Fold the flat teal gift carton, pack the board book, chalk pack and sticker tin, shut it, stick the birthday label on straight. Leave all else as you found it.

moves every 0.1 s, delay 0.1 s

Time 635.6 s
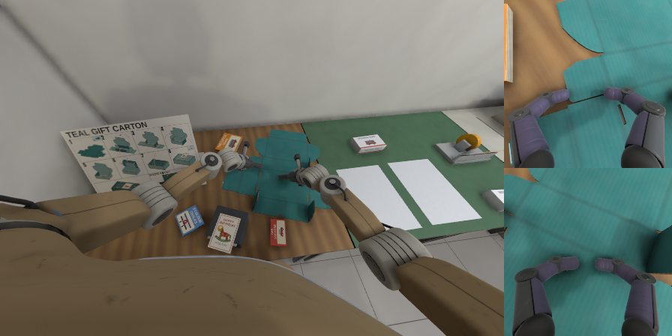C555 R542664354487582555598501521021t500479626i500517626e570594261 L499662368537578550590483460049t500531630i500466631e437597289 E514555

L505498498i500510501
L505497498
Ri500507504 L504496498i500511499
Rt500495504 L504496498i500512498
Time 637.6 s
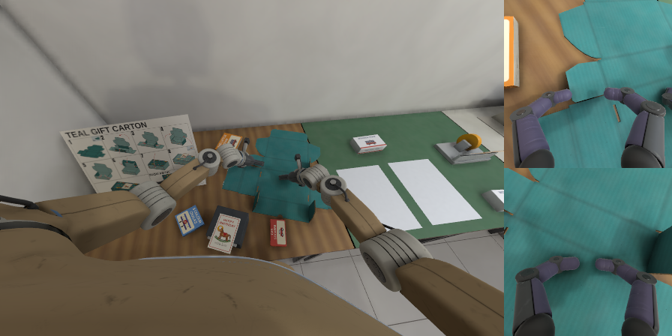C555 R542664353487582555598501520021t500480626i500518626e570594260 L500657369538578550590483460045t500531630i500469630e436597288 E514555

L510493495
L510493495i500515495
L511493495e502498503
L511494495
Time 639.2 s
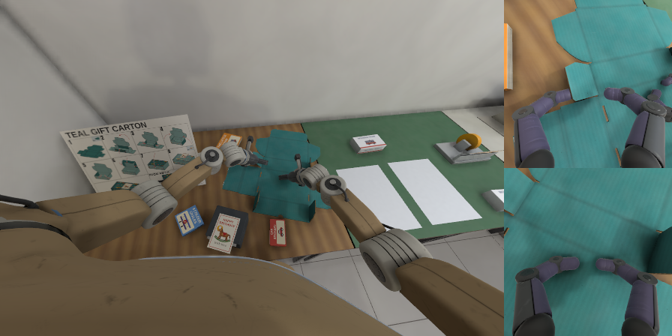C555 R542664353487582555598501520022t500480626i500519626e569594260 L503654367539578550589482459044t500531630i500471631e436597289 E514555

hold
hold
hold
L507495498i500501499
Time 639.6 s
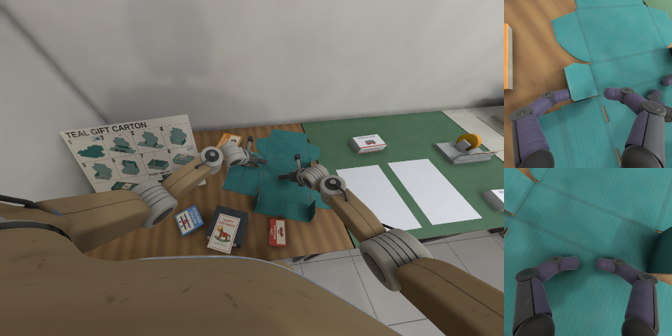C555 R542664353487582555598501520022t500480626i500519626e569594260 L503654367539578550589482459046t500531630i500468631e436597289 E514555

L514491497500501500500
L518489495501504500500i500502499
L520488494502506499500t500498500i500501500
L522491493502507498500t500495499i500505499
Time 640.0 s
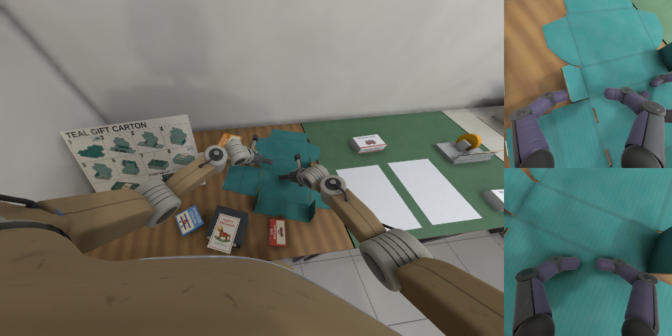C555 R542664353487582555598501520022t500480626i500519626e569594260 L509651366540577549588482456046t500531630i500468630e439596289 E514555

L524495493502508498500t500492498i500511497
L523501493502509498500t500488496i500518493
L521507494502508498500t500490496i500518492
L518512495503508497500t500496499i500508497
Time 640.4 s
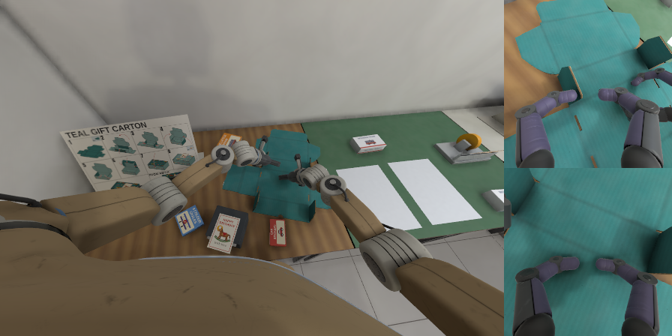C555 R542664353487582555598501520022t500480626i500519626e569594260 L519650364548575546581481445024t500520627i500480627e443595290 E514555

R501504495i500506504 L515516496503508498500t500497501i500502502
R502493487t500494504i500507504 L511520497501505498500t500500503i500497505
R506480478t500493504i500508504e518514478 L507520499500502499500t500498501i500499503
R514465473502502502500t500493501i500508502e524516469 L503516498t500497500i500502501
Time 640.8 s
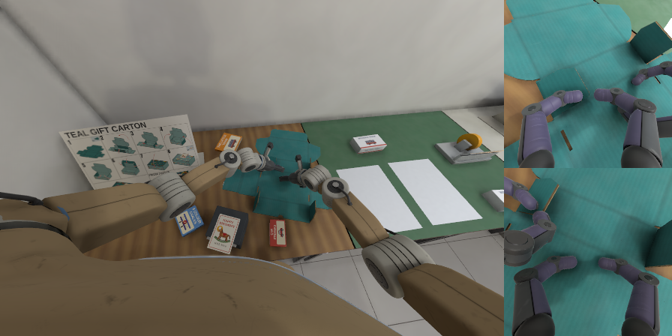C555 R543662349488583554598501520032t500475630i500523630e571596257 L525658362555572543575480438016t500517628i500485627e449592291 E514555

R523460470503503504500e522516464 L500511497t500502502i500497504
R531468475504504504500e517512468 L498506497i500496505
R535478482504505503500e514508474 Li500494507
R536483486503506503500e512505479 Li500493507
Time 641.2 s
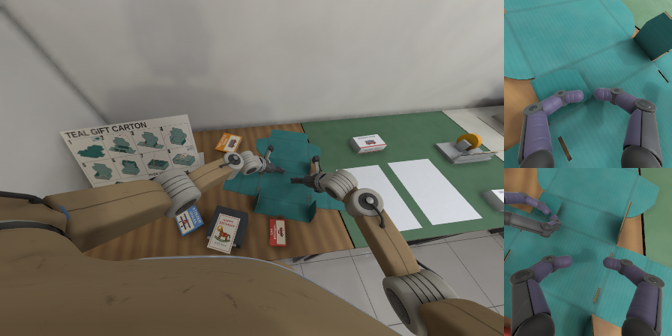C555 R553648340487580559599505516043t500470630i500530631e580603243 L526661363555571544575481437015t500518630i500487626e453590293 E514555

R537484487503506503500e511504480 L498505496499500500500i500491508
R536484486504505504500e509503481 Li500490509
R536485486504505504500e509502482 L498502496t500502500i500487509
R539493488504505503500e513501484 L494486498499499500500i500485509
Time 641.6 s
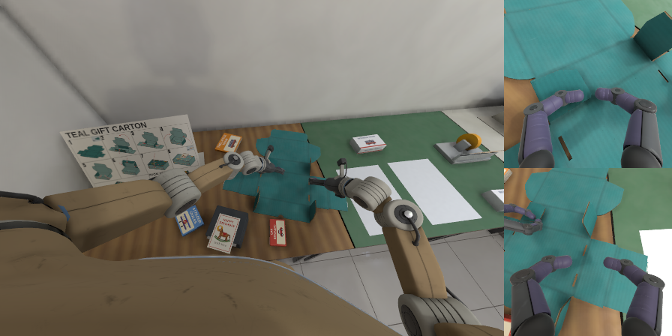C555 R568641334487575564599510508044t500469630i500530631e585605234 L526661363555571544575481437016t500518630i500486627e453590293 E514555

R543501490504504502500 L488467500500497501500t500505500i500482508e473513495
R538504491503503501500 L486452501504494500500i500487503e470514492
R528505492 L487453500507492499500i500498498e476512490
R515504495 L491469499506494499500i500506495e487507493
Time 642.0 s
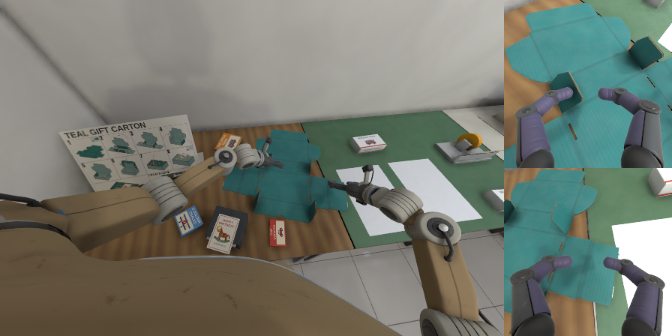C555 R585642330489572568599513503044t500469630i500530631e591604226 L521647363551570549579484441038t500523630i500469636e443595290 E514555

Li500508495
hold
Li500503499
hold
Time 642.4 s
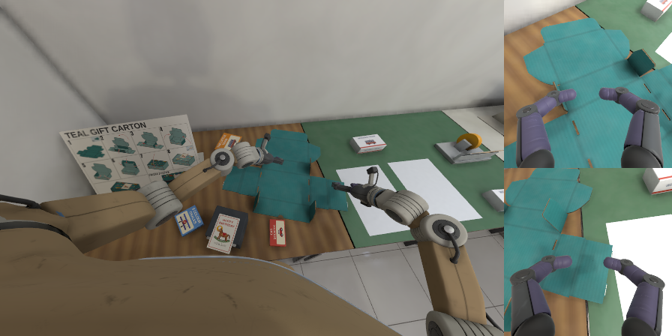C555 R588643330489572568599512503044t500469630i500530631e593604225 L520642363550568553581486443031t500524630i500476631e440597288 E514555

hold
L498498499
R498499500 L498498499
hold
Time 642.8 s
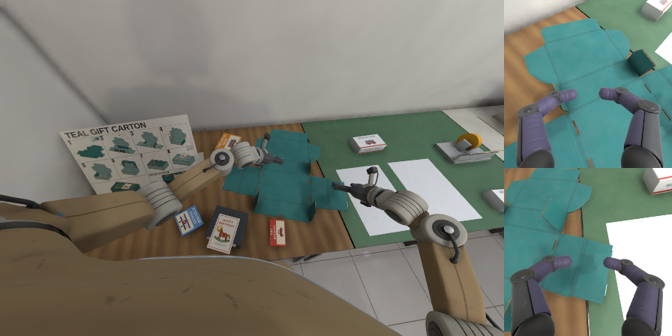C555 R588643330489572568599512503044t500469630i500530631e592604225 L520642363550568553581486443030t500524630i500477631e439597288 E514555

hold
hold
R505503494 L504503477497502506500t500502500i500498500
R511507489 L510507456495504513500t500504500i500496500
R514511487500499500500 L512510450494504516500
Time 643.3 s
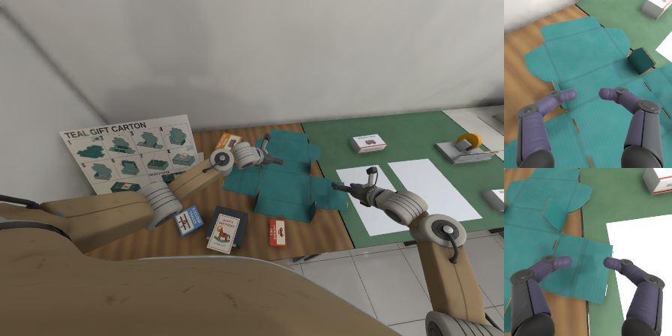C555 R588644329489572568599512503044t500469630i500530631e593604224 L521643360548571552581487442031t500524630i500477631e440597286 E514555

R513514489 L511514455494504515500
R508521493 L507526471496503509500e511499498
R502527497 L502536488e507498501
R499528499 L499536496499500501500e506498501
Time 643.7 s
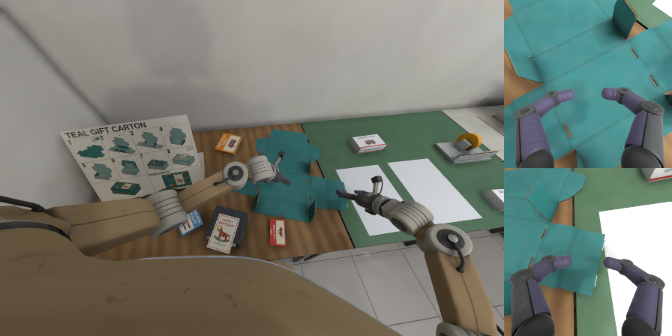C555 R593651325488572568599513504044t500469630i500530631e594603221 L525650343536582544579498439038t500527630i500473631e444598284 E514555

R499523499 L499528498
R499516499 L499520498
R499510499 L499515499
R499504499 L498511498
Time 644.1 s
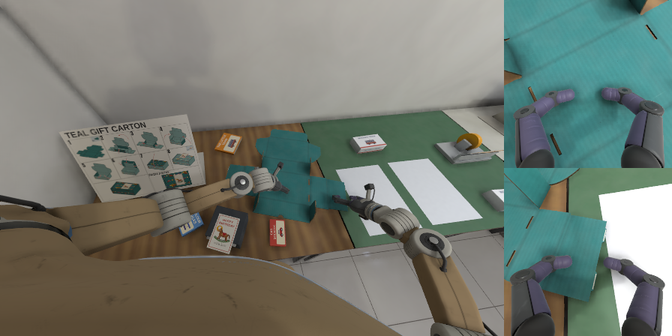C555 R594662325488572568599513504044t500469630i500530631e593604221 L525663342535583544579498439037t500527630i500473629e447598284 E514555

hold
Lt500501502i500500503
Lt500501503i500501504
R498500500i500501500
R494499500 Lt500499502i500500503
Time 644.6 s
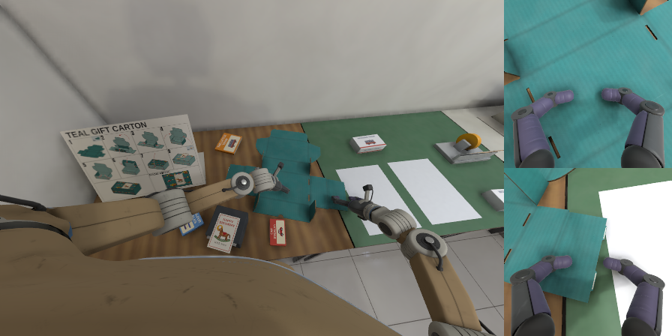C555 R594663326488572568599512504043t500469630i500529630e593604223 L526663343536583544579498439038t500527628i500473628e448597284 E514555

R489498500 Lt500496500i500505501
R487498501500501501500 Lt500493499i500509499
R487499502 Lt500492499i500512498
R491499501500500500500
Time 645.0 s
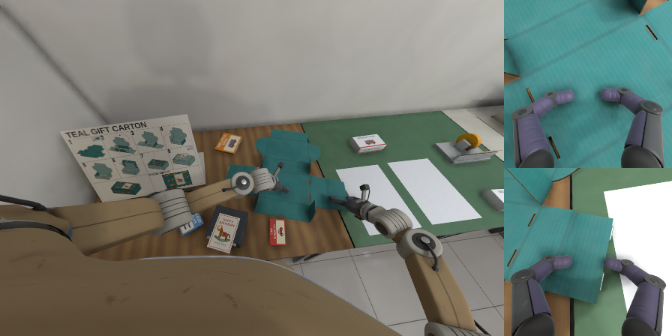C555 R591663326489572568599513503045t500469630i500531630e591605222 L526664343536583544579498439034t500525628i500474627e448597284 E514555

Ri500496501 L494508498500500501500t500498501i500504501
Lt500501503i500499503
Ri500493500 Lt500503503i500496503
Ri500492500 Lt500504503i500494504
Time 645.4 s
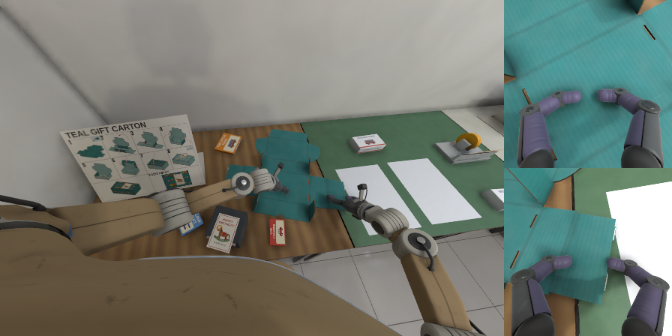C555 R589662326489572568599512503049t500469630i500535631e589605222 L526664342536582543579498439022t500521626i500483626e448598284 E514555

R495500501i500491500 Li500493504
R494500501i500490500 Lt500505504i500492505
R494499501
R494498501i500489499 Li500492504
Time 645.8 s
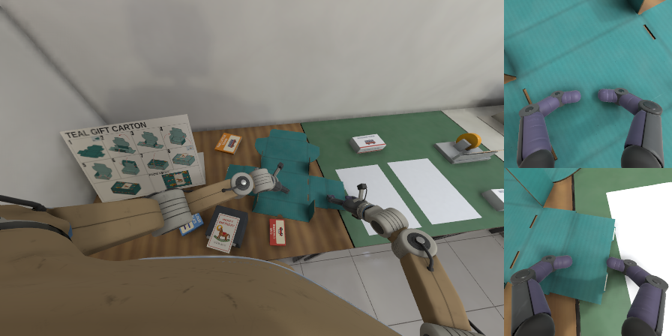C555 R589662326490572568599512502048t500469630i500534631e589605222 L526664343536582544579498439024t500522626i500482626e448598284 E514555

R495497501i500488498
R495496501
R495495501i500486497 Lt500505504
R495495500i500486496
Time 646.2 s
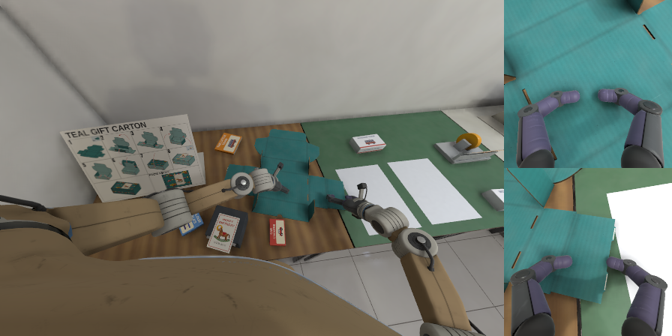C555 R588662326489572568599512502048t500469630i500534632e589605222 L525664342536583544579498439024t500522626i500481626e447598284 E514555

R495495500i500485496
R495495500i500485495
Ri500484495 Li500493505
hold
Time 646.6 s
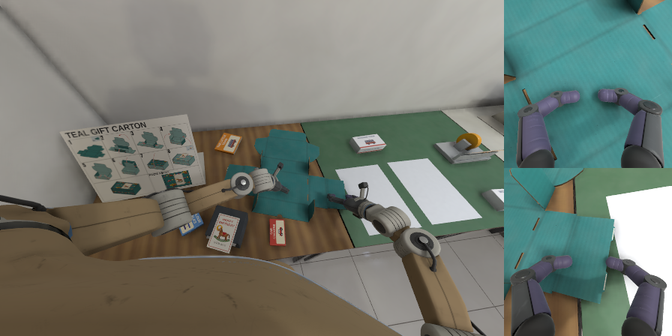C555 R589660326489572568599512502047t500469630i500533632e589605222 L525664342536583544579498439024t500522626i500481626e447598284 E514555

Ri500484494
Ri500484494
R494498500i500484494
R494497500i500484494
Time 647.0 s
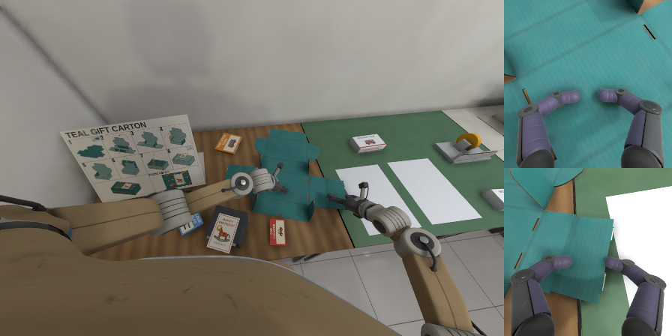C555 R589660326489572568599512502046t500469630i500532631e589605222 L525664342536583544579498439024t500522626i500481626e447598284 E514555

R494495500 L497508498
R494494500i500483494
R493493500
R492493500
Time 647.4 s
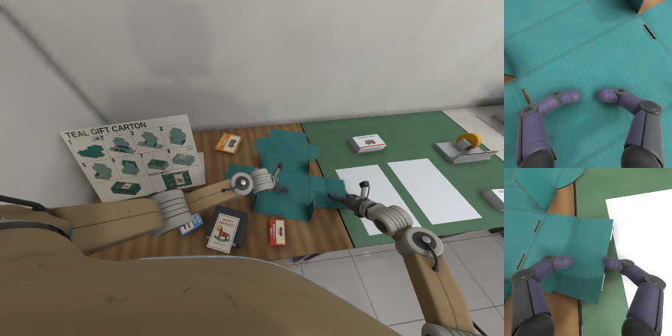C555 R589658327489572568599512502045t500469630i500531631e589605222 L525664342536583544579498439024t500522626i500481626e447598284 E514555

R491493500i500484494
R491493500
R490493501
R489493503
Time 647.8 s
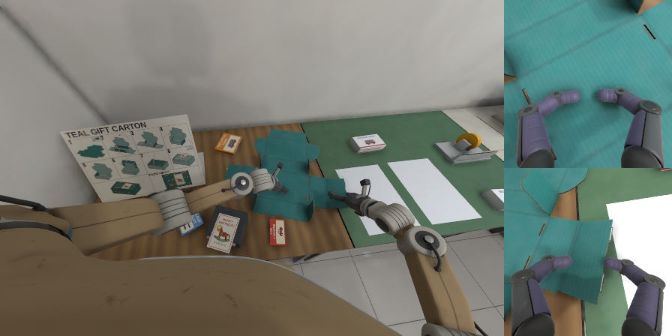C555 R588655327490572568599512502044t500469630i500530630e589605222 L525664342536583544579498439024t500522626i500481626e447598284 E514555

R489493506
R487494506
R487494504i500488497
Ri500495500
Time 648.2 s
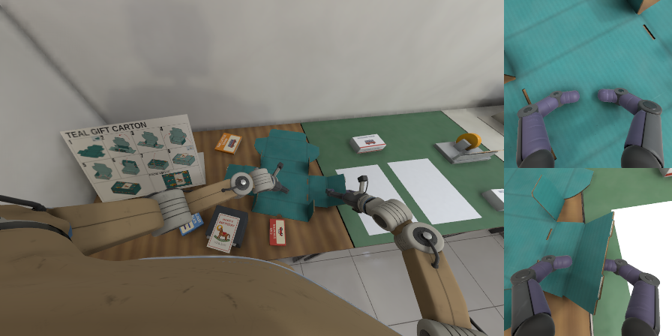C555 R585653329489572568599512503033t500469630i500519626e588605223 L526664342536583544579498439025t500522626i500481626e448598284 E514555

Ri500500501
Ri500503502
Ri500505503
R499498500i500507503
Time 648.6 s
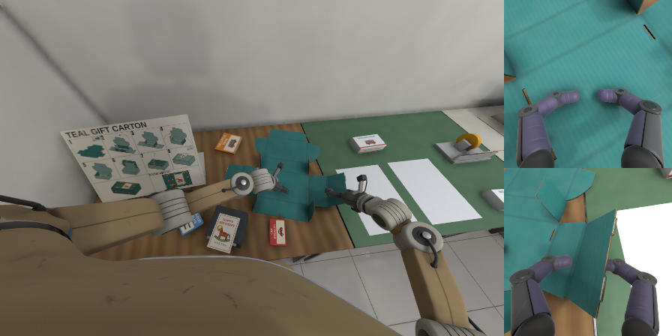C555 R584652329489572568599513503033t500470630i500519627e588606224 L526664342536583544579498439025t500522626i500481626e448598284 E514555

Ri500507502
Ri500507501
R500498501i500506501
Ri500505501
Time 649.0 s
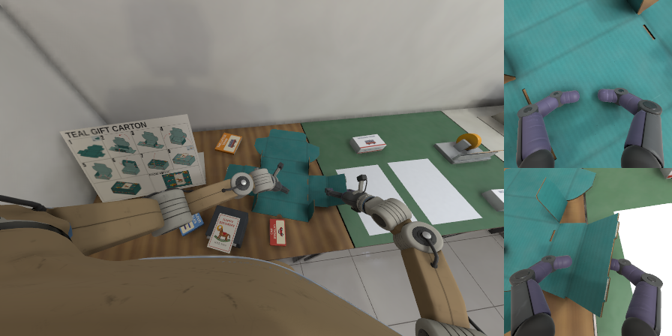C555 R584652329489572568599513503042t500469630i500528630e588606224 L526664342536583544579498439025t500522626i500481626e448598284 E514555

hold
hold
hold
R488488504499501500500
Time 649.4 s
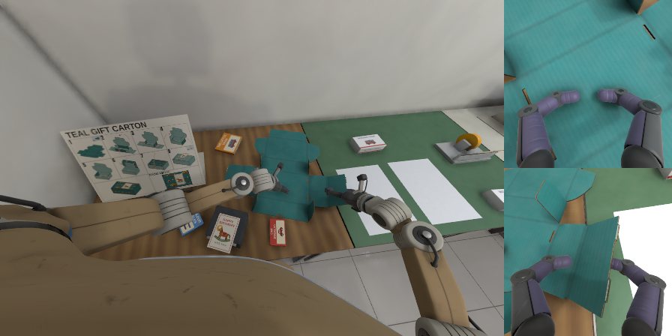C555 R584652329489572568599513503046t500469630i500532631e588605224 L526664342536583544579498439025t500522626i500481626e448598284 E514555

R477476509498501499500i500499499
R471469510497502499500
R470469508496503499500i500497499
R466471507495503499500e483499521
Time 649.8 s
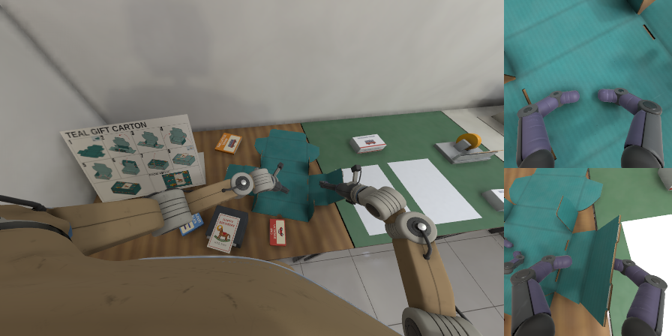C555 R576643332491574566599512500046t500469630i500532631e584606228 L526664342536583544579498439025t500522626i500481626e448598284 E514555

R463475508495503499500e484497523
R460481509495503499500i500497500e488496523
R457486509495503500500e492494525
R457493509496503500500i500497499e497492525
